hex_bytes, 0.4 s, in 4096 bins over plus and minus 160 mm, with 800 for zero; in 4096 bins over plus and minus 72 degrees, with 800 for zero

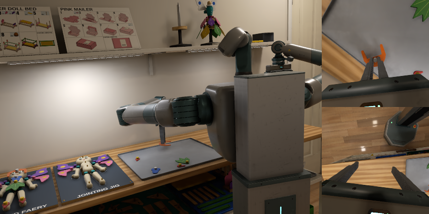R 648 245 1493, 0 100 0, -98 0 -19, 128. L -25 522 1644, 0 100 0, -24 0 -97, 15. Base. Camera 1356, -1 18 98, 100 8 0

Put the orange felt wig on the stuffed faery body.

8018017FF800800800000428A796EA80180993BE47800800800
